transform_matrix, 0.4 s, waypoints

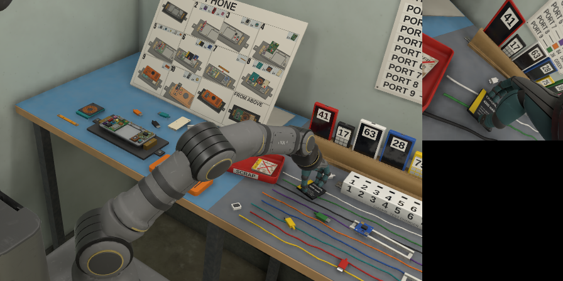R 614 -193 18, 1 -3 -100, 96 -29 2, 38, tips 12 13 104, 18 66 105, 3 62 104. Base. Camera -364 -495 804, 69 45 -56, 58 -81 7
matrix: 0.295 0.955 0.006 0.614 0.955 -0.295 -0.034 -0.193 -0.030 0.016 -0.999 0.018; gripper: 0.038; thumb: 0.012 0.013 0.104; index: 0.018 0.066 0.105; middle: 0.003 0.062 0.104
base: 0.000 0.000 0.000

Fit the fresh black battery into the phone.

matrix: 0.293 0.956 0.007 0.614 0.956 -0.293 -0.033 -0.194 -0.029 0.016 -0.999 0.029; gripper: 0.023; thumb: 0.014 0.026 0.103; index: 0.018 0.056 0.104
